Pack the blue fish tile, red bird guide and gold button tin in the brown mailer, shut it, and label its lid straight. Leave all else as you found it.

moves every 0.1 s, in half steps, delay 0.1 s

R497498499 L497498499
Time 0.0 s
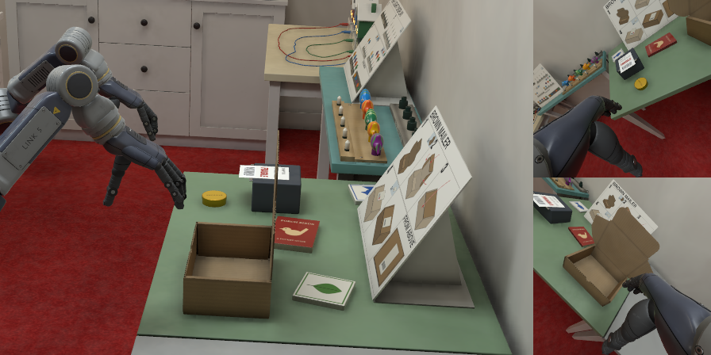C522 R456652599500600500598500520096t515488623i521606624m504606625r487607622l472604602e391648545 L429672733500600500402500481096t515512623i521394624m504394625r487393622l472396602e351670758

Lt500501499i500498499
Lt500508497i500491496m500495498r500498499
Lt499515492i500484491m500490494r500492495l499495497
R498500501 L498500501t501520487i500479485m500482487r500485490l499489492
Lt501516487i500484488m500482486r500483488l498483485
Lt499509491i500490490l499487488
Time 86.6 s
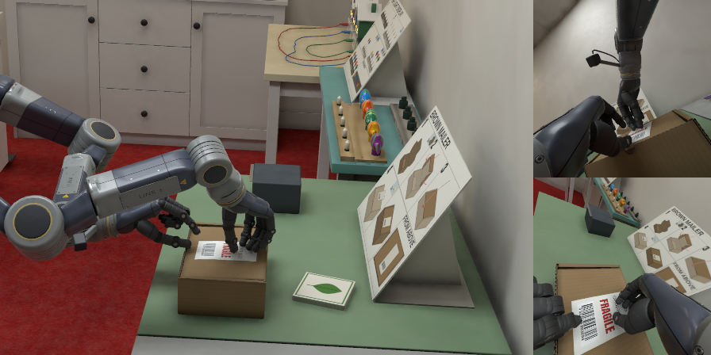C522 R498684624495600506569499573014t515533624i521561626m504563626r488561622l472563609e416656575 L474681625586550496450586490008t515470625i515437626m507457574r490460566l479461560e416667702

R459496499m500501501 L490448550t500524500i499475500
R457502500m501499500 L487434561t500520499i500480499
R469510500m500496498 L488430565e498470566
R482512500 L489434562e497468560
R481502498m500497498 L492450549t500502500i500499500e495476547
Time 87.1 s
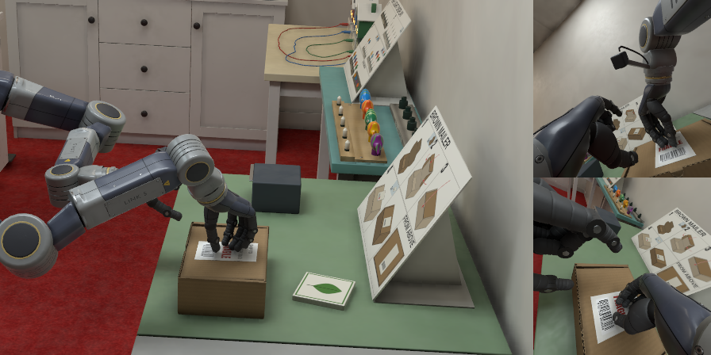C522 R490684624495600506569499573014t515533624i521561626m504563626r488561622l472563609e412662570 L472665640587550496450586490049t515497624i515409625m507457574r490460566l479461560e417661716

R472490499m500498499 L493464535
R462490500 L496478518
R457500500
R469512500
R487516500
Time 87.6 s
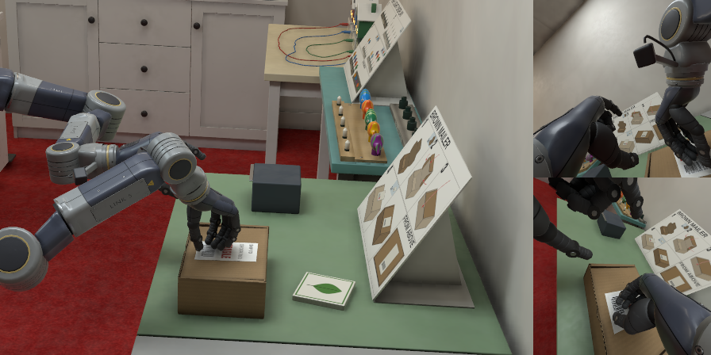C522 R481684624494600506569500573013t515533624i521561626m504560625r488561622l472563609e409667567 L471659646586550496450586491051t515498624i515408625m507457574r490460566l479461560e416658724

R496512502
Rm500501501
hold
Rm500502502
R496504500t500496500i500505500m500507502r500504500l500505500
R496486500t500487500i500515499m500513501r500513500l500513500
R497462499t500480500i500523499m501527501r500519500l499516501e513472495
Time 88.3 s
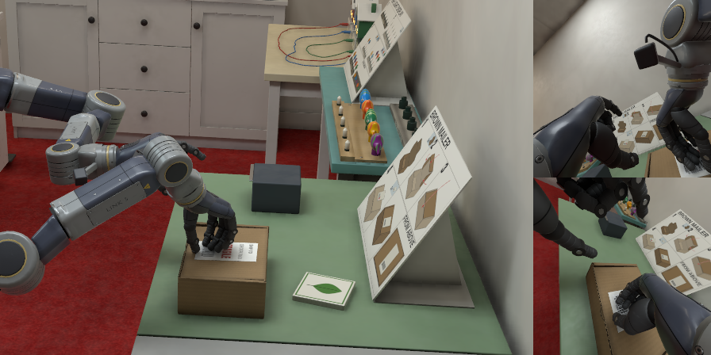C522 R480685624494600506569500573017t515530624i521564626m504562625r488564622l472566609e407668566 L471659646587550496450586490051t515498624i515408625m507457574r490460566l479461560e416658724

R499436494t500475500i500525500m501527500r500523500l500522499
R498424483t500481500m500519500r500518500l501518498
R497428463i500508500r500511500
R496438448m499502500
R497452450
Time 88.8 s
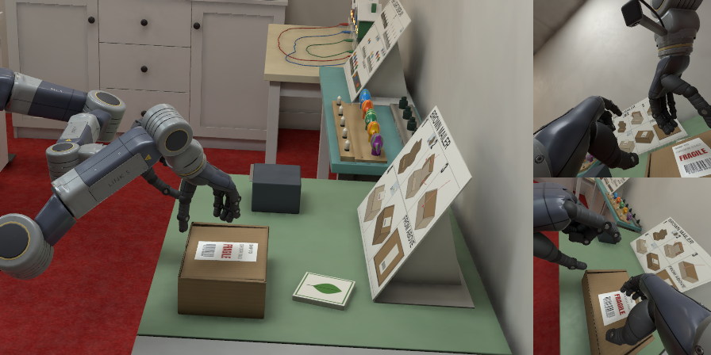C522 R480668618494600506569500573074t515503625i521591625m504592626r488591622l473593608e411660564 L471659646587550496450586490051t515498624i515408625m507457574r490460566l479461560e416658724

R499468462
R499482480
hold
hold
hold
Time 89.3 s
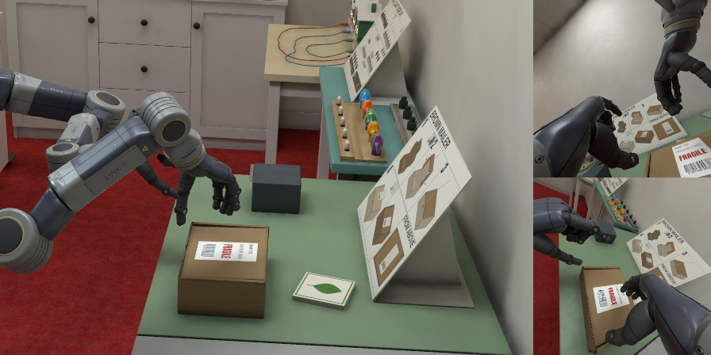C522 R480662611494600506568500573075t515502625i521592625m504592626r488592622l473593608e411656561 L471659646587550496450586490051t515498624i515408625m507457574r490460566l479461560e416658724

hold
hold
hold
L496498502
hold
